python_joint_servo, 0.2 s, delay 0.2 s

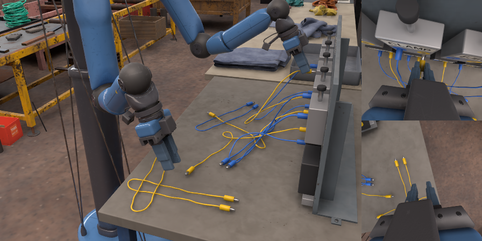R joints 42 1 124 13 -107 -31, 406 -440 172, 37 -4 -93, -9 -100 1, 24. L joints -6 26 98 -3 -95 5, 662 165 235, 49 0 -87, 0 -100 0, 13. Torso joints 775. Base. Camera 732 -1136 681, -35 82 -46, 93 37 -4
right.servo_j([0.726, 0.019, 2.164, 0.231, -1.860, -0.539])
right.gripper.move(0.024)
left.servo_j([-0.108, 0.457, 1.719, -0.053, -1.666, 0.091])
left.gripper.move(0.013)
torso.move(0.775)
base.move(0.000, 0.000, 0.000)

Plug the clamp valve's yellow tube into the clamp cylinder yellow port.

right.servo_j([0.725, 0.021, 2.161, 0.230, -1.859, -0.538])
left.servo_j([-0.105, 0.492, 1.660, -0.051, -1.647, 0.089])
left.gripper.move(0.000)
